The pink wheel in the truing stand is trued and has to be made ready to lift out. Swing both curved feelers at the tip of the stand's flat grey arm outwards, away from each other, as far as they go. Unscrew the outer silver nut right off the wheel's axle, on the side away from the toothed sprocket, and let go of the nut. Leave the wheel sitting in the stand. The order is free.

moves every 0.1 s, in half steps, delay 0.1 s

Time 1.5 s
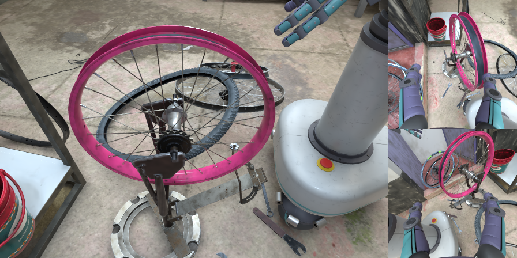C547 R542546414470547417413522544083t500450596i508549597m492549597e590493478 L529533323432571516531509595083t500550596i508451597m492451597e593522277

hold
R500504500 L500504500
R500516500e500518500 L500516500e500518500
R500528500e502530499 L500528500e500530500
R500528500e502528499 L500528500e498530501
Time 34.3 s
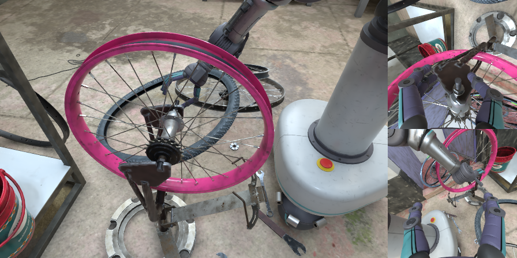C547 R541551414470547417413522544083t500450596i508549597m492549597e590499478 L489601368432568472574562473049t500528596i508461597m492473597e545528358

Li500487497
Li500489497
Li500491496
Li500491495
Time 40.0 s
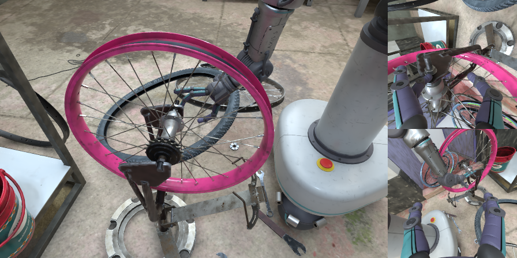C547 R542551414470547417413522544083t500450596i508549597m492549597e590499478 L499603360425564484566573483062t500527596i508437589m492470597e543522354

L442492508
L474500503
L495504499
hold
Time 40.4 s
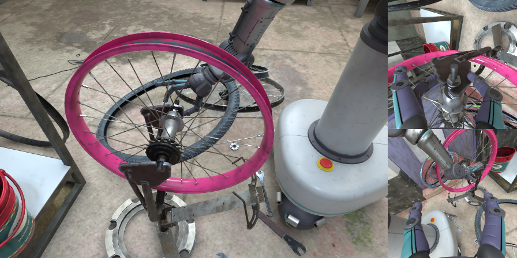C547 R542551414470547417413522544083t500450596i508549597m492549597e590499478 L490601362425564484566573483061t500527596i508437589m492473597e544525354

hold
hold
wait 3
L518514499
L535526496
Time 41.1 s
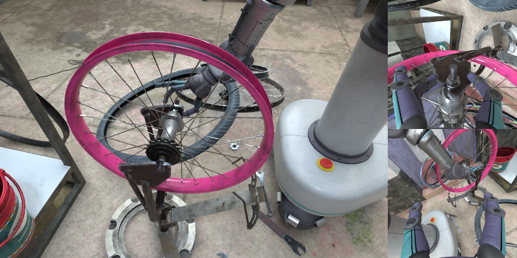C547 R542551414470547417413522544083t500450596i508549597m492549597e590499478 L491603361425564484566573483061t500527596i508437589m492473597e544525354

L537514497
L532500495
L532516495
L528532496
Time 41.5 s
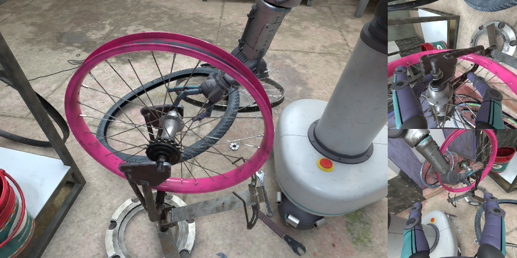C547 R542551414470547417413522544083t500450596i508549597m492549597e590499478 L498605360425564484566573483066t500527596i508437589m492464596e544525354

L507498500
L478454506
L447458508
L440492507
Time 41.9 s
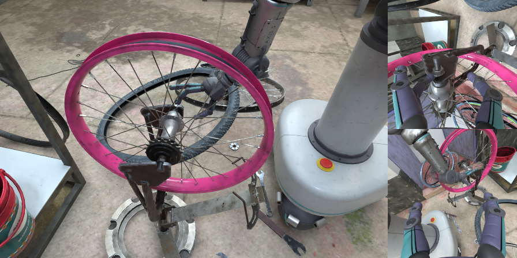C547 R542551414470547417413522544083t500450596i508549597m492549597e590499478 L493601361425564484566573483062t500527596i508437589m492472597e543522354

L479520503
L523526496
L536512495
L532498495
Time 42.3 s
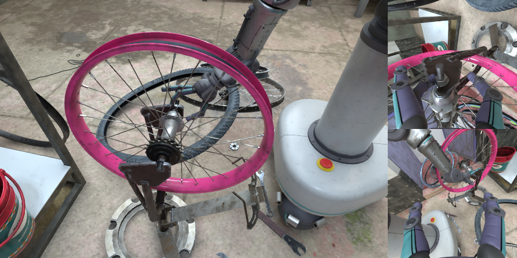C547 R542551414470547417413522544083t500450596i508549597m492549597e590499478 L495604361425564484566573483064t500527596i508437589m492468597e544526354

L532516495
L529532495
L507498500
L478454506
